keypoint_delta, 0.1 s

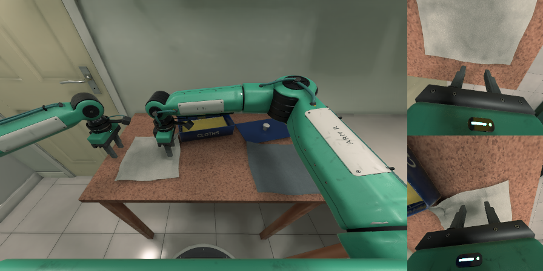R -137 432 378, 0 100 0, 0 0 -100, 45. L -361 433 371, 0 100 0, -1 0 -100, 45. Base. Head 0 43. Camera 496, 0 68 73, 100 0 0

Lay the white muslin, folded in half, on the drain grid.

R513529519499499502502500502 L511528517503500501500499501 B500500500
